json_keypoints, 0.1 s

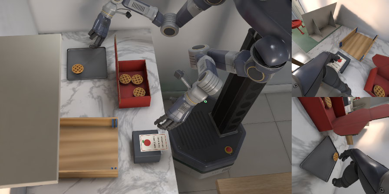R 606 -330 123, 57 -21 -79, 26 96 -7, 68, tips 14 5 124, 24 88 125, 7 88 125, -10 41 66, -21 39 59. L 430 192 216, 20 -50 -84, -70 -68 23, 96, tips 15 12 123, 21 -106 124, 4 -106 125, -13 -107 122, -28 -104 102. Base. Camera 758 767 1321, -21 -50 -84, -95 30 6
{"right": {"points": [538.0, -304.0, 218.8, 594.8, -371.9, 126.6, 617.7, -287.2, 120.3], "thumb": [14.5, 5.4, 124.0], "index": [23.9, 88.3, 125.3], "middle": [6.6, 88.2, 125.2], "ring": [-10.0, 40.5, 65.8], "little": [-21.3, 39.3, 59.2]}, "left": {"points": [405.4, 251.8, 316.9, 389.3, 153.0, 228.9, 470.5, 231.5, 202.4], "thumb": [15.0, 12.0, 123.1], "index": [21.1, -105.6, 124.2], "middle": [4.0, -106.2, 125.3], "ring": [-12.6, -106.9, 121.5], "little": [-28.2, -104.4, 102.2]}, "base": [0.0, 0.0, 0.000]}

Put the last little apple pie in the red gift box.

{"right": {"points": [573.8, -282.9, 213.2, 640.2, -340.1, 120.2, 651.5, -253.0, 116.3], "thumb": [14.5, 5.1, 124.0], "index": [23.9, 88.7, 125.2], "middle": [6.6, 88.4, 125.2], "ring": [-10.0, 40.7, 65.4], "little": [-21.1, 39.2, 58.8]}, "left": {"points": [405.2, 252.0, 316.8, 389.2, 153.1, 228.9, 470.4, 231.5, 202.4]}}
